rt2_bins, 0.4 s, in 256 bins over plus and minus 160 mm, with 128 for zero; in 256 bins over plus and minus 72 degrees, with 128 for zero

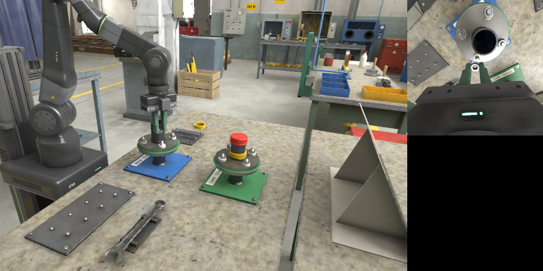R 451 82 171, 0 -1 -100, 47 88 -1, 18. Base. Camera 910 -653 523, -35 85 -40, 92 39 3

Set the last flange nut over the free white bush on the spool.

0 129 132 112 128 128 129 255 128 128 128
